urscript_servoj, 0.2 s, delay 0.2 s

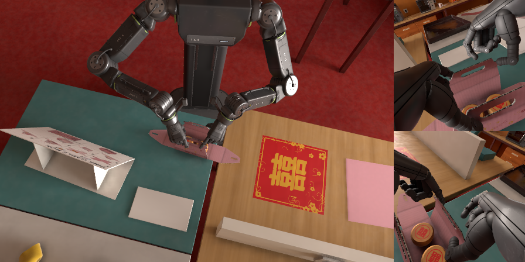R joints 51 48 -64 115 54 -59 56, 487 -83 140, -16 35 -92, 96 26 -7, 23, tips 13 14 91, 13 64 92, 5 36 63, -8 34 56, -18 33 50. L joints 32 26 -48 115 34 -70 52, 471 -9 125, -11 -41 -90, -97 26 0, 57, tips 16 6 103, 13 -89 103, 5 -37 63, -8 -34 56, -18 -33 50. Torso joints 759. Base. Camera 1036 -88 1332, -44 3 -90, -2 100 5
servoj([0.8975, 0.8326, -1.1257, 2.0048, 0.9362, -1.0279, 0.9758]) # right
rq_move(182) # right
set_thumb([0.013, 0.014, 0.091]) # right
set_index([0.013, 0.064, 0.092]) # right
set_middle([0.005, 0.036, 0.063]) # right
set_ring([-0.008, 0.034, 0.056]) # right
set_little([-0.018, 0.033, 0.050]) # right
servoj([0.5530, 0.4546, -0.8317, 1.9995, 0.5896, -1.2260, 0.9044]) # left
rq_move(76) # left
set_thumb([0.016, 0.006, 0.103]) # left
set_index([0.013, -0.089, 0.103]) # left
set_middle([0.005, -0.037, 0.063]) # left
set_ring([-0.008, -0.034, 0.056]) # left
set_little([-0.018, -0.033, 0.050]) # left
set_torso([0.759])
set_base([0.000, 0.000, 0.0000])

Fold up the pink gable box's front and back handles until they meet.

servoj([0.8978, 0.8330, -1.1253, 2.0057, 0.9345, -1.0290, 0.9772]) # right
set_index([0.014, 0.064, 0.092]) # right
set_little([-0.017, 0.033, 0.050]) # right
servoj([0.5512, 0.4565, -0.8315, 1.9990, 0.5888, -1.2227, 0.9031]) # left
rq_move(79) # left
set_thumb([0.015, 0.006, 0.103]) # left
set_index([0.013, -0.088, 0.103]) # left
set_little([-0.017, -0.033, 0.050]) # left
